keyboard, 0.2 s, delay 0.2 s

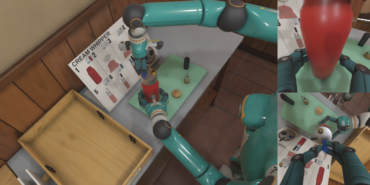R -63 637 526, 0 100 -1, -6 -1 -100, 6, tips 0 -12 145, 12 11 146, -12 11 146. L -42 826 524, -17 33 93, 98 0 18, 69, tips 0 43 145, 12 -43 146, -12 -44 146. Base. Camera 892, -10 84 54, 99 12 0

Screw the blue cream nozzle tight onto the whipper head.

R> d1 s1 e23 x6 L> x15
